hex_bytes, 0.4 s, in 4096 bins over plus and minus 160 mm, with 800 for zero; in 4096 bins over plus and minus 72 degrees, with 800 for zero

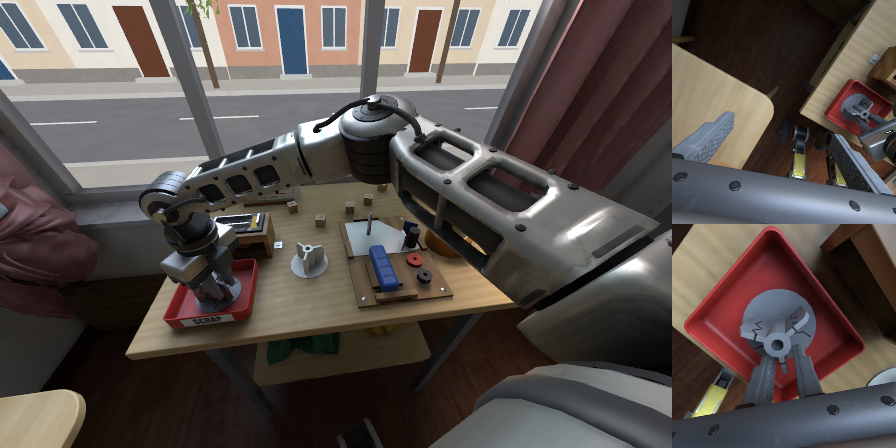R -226 383 263, 0 100 0, 37 0 93, 22. L -460 154 187, 0 100 0, 91 0 42, 110. Base. Head -25 40. Camera 426, 0 64 77, 100 0 0

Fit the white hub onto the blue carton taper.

7F680B6BE7FF80080DCD1800800800800800800000800800800800800
